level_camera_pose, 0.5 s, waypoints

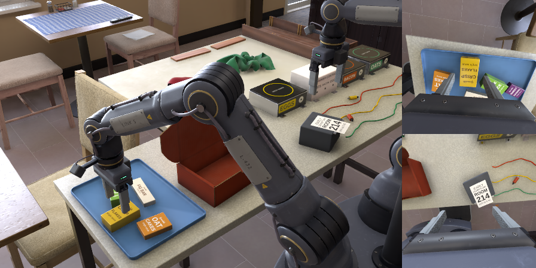R 354 543 1125, 0 100 0, 79 0 62, 110. L -236 703 813, 0 100 0, -65 0 76, 67. Base. Camera 776, -2 53 85, 100 3 0
R589636531500600500579500562110 L441676453500600500435500576067 B500500500

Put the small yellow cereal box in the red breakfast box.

L441688453
